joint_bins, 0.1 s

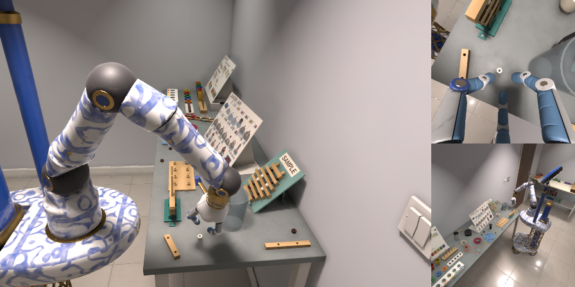R joints 41 32 29 113 11 52 -19, 438 -17 94, -11 44 -89, 99 -1 -12, 35, tips 0 -25 147, 22 13 146, -22 13 146. Torso joints 573. Base. Camera 340 -676 701, 15 88 -45, 99 -14 5

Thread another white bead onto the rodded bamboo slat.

129 125 135 132 117 122 120 62 128 128 128 128 128 128 128 128 128 127 128 128 128
